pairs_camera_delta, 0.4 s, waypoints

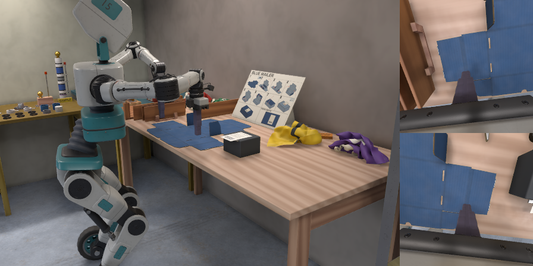R -9 -3 1661, 3 95 30, 51 24 -82, 0. L -207 -96 1981, 3 96 29, 52 23 -82, 0. Base. Camera 536, -2 -96 -29

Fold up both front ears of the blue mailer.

R: position x=-13 y=+7 z=-11 rotation rx=-0.4 ry=-0.1 rz=+0.4 grip=+1 | L: position x=-19 y=+5 z=-4 rotation rx=-0.2 ry=-0.2 rz=+0.7 grip=+1 | base forward=+0 left=+0 turn_left=+0.0
